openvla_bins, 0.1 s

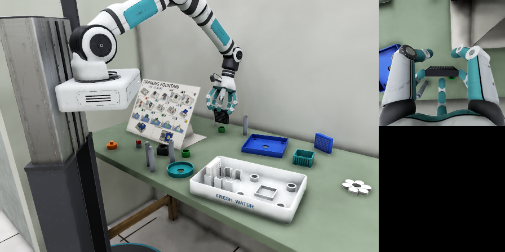R 137 -77 1290, -24 97 4, 15 0 99, 71, tips 0 -43 147, 40 -13 147, 27 37 147, -24 34 147, -43 -14 147. Base. Camera 506, -4 -94 -34

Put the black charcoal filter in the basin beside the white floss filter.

131 133 110 131 143 131 91 128 128 128 128 128 128 128 128 128 128 128 128 129 129 128 128 128 128
